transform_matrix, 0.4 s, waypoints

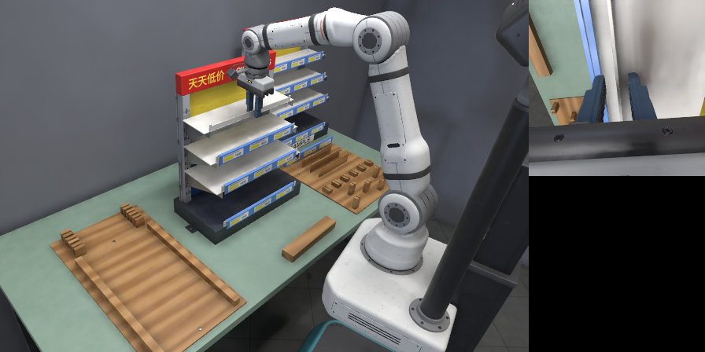R 587 -109 376, 2 -6 -100, 98 -21 3, 23. Base. Camera -20 883 937, 40 -72 -57, -84 -53 8
matrix: 0.215 0.977 0.016 0.587 0.975 -0.213 -0.057 -0.109 -0.052 0.027 -0.998 0.376; gripper: 0.023
base: 0.000 0.000 0.000

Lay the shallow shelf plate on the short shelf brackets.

matrix: 0.215 0.977 0.011 0.585 0.975 -0.214 -0.054 -0.116 -0.050 0.022 -0.999 0.396
